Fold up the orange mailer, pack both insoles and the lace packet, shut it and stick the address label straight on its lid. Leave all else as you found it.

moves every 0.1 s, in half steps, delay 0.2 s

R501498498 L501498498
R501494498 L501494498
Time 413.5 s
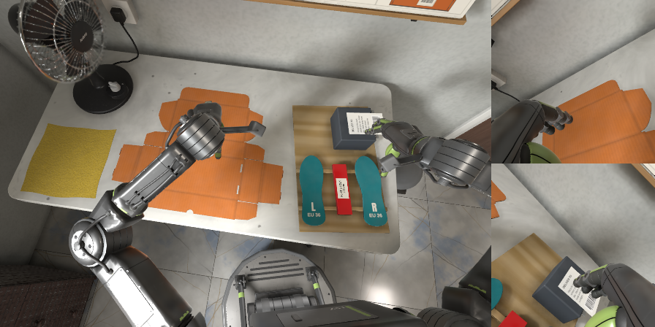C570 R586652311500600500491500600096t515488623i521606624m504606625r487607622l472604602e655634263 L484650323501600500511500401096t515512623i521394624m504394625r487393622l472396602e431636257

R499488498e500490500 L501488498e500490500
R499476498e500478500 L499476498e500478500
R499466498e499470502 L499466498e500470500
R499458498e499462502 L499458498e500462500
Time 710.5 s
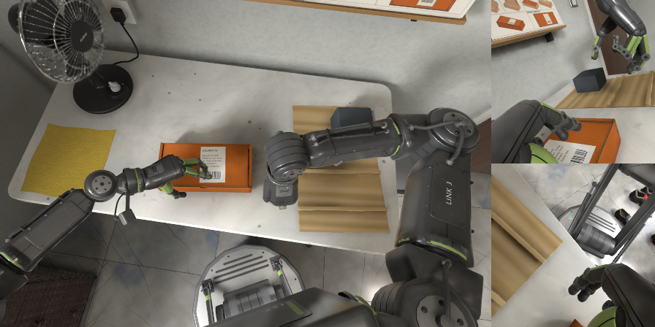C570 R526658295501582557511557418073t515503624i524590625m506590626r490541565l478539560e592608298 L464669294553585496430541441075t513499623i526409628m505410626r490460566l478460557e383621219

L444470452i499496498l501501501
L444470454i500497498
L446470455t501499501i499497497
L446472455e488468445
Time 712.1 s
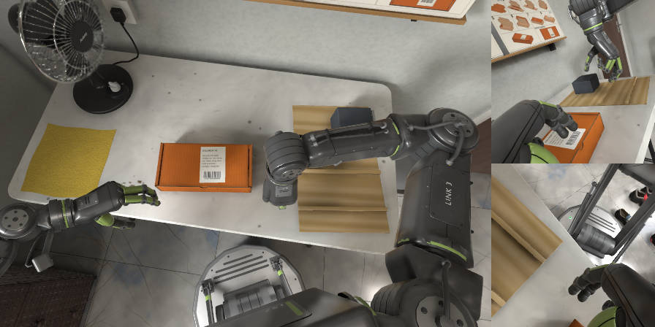C570 R526658295501582557511557418073t515503624i524590625m506590626r490541565l478539560e592608298 L440657274553585496430541441073t515497624i524409626m506409625r490460566l479461559e376610195

hold
hold
hold
hold
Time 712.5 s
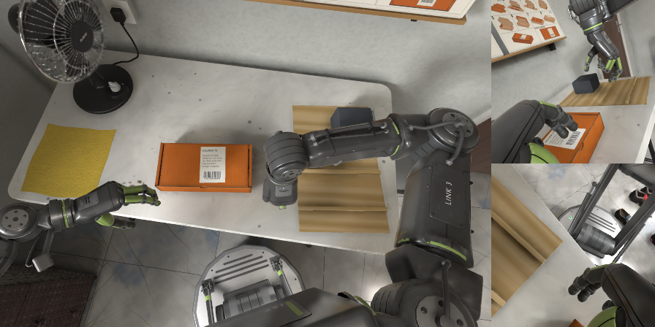C570 R526658295501582557511557418073t515503624i524590625m506590626r490541565l478539560e592608298 L440657274553585496430541441073t515497624i524409626m506409625r490460566l479461559e376610195

done
